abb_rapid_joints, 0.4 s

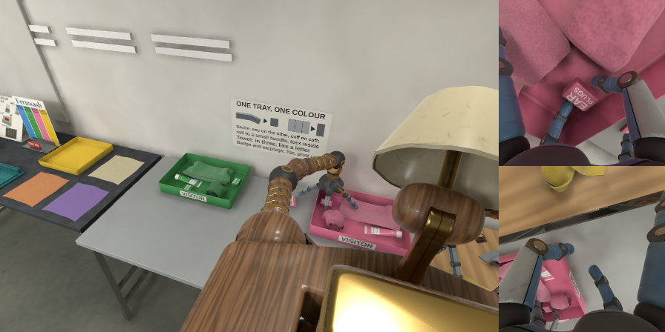R joints 58 94 -95 123 91 -83 -56, 572 -247 996, 0 0 -100, -50 86 0, 46, tips 0 -33 179, 146 0 158, 0 33 179, -146 0 157. L joints 15 82 -104 46 93 -75 31, 888 153 831, 0 1 -100, -100 0 0, 58, tips 0 37 179, 146 0 157, 0 -40 180, -145 0 158. Torso joints 317. Base. Camera -303 141 1908, 75 28 -60, 35 -94 -1
T_ROB_R: MoveAbsJ [58.3,94.4,-94.6,122.9,90.8,-83.5,-55.8], vmax, fine, tool0;
T_ROB_R: g_MoveTo 46.2;
T_ROB_R: Set_thumb [0.0,-33.0,178.6];
T_ROB_R: Set_index [145.7,-0.2,157.9];
T_ROB_R: Set_middle [0.3,32.7,179.0];
T_ROB_R: Set_ring [-146.1,0.0,157.5];
T_ROB_L: MoveAbsJ [15.5,82.1,-103.5,45.5,93.3,-74.6,30.8], vmax, fine, tool0;
T_ROB_L: g_MoveTo 57.6;
T_ROB_L: Set_thumb [0.0,37.2,179.5];
T_ROB_L: Set_index [146.3,0.0,157.2];
T_ROB_L: Set_middle [-0.1,-40.0,179.8];
T_ROB_L: Set_ring [-144.8,-0.4,158.4];
Set_torso [317.4];
Set_base [0.0,0.0,0.0];

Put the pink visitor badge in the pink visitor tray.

T_ROB_R: Set_thumb [0.0,-32.9,178.5];
T_ROB_R: Set_index [146.1,-0.2,157.7];
T_ROB_R: Set_middle [0.3,32.5,178.9];
T_ROB_R: Set_ring [-146.4,0.0,157.7];
T_ROB_L: MoveAbsJ [15.3,82.0,-103.4,45.1,93.4,-74.6,30.6], vmax, fine, tool0;
T_ROB_L: g_MoveTo 54.5;
T_ROB_L: Set_thumb [0.0,37.3,179.7];
T_ROB_L: Set_index [146.7,0.0,157.4];
T_ROB_L: Set_middle [-0.1,-36.9,179.6];
T_ROB_L: Set_ring [-145.4,-0.4,157.7];
Set_base [0.0,-0.1,0.0];
